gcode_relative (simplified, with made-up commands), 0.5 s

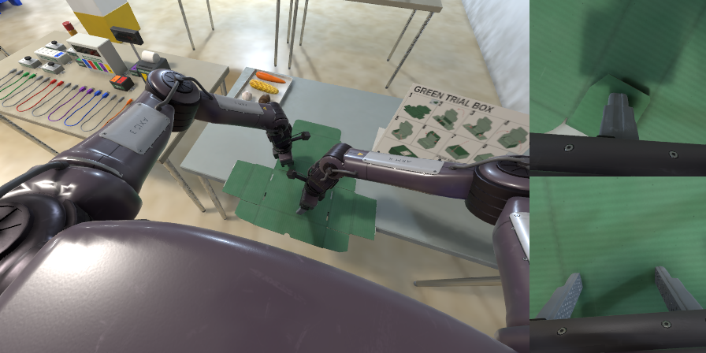R 438 -21 816, 0 14 -99, 100 0 0, 84. L 583 70 824, 14 -26 -96, -91 -40 -2, 0. Base. Camera 115 22 1509, 47 16 -87, 32 -95 0

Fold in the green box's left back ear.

T1 G91 G1 X9.5 Y0.8 Z14.4 A-0.3 B-0.3 C-0.5 S44.3
T2 G91 G1 X-4.3 Y40.8 Z65.5 A-8.8 B-3.5 C-5.3 S0.4
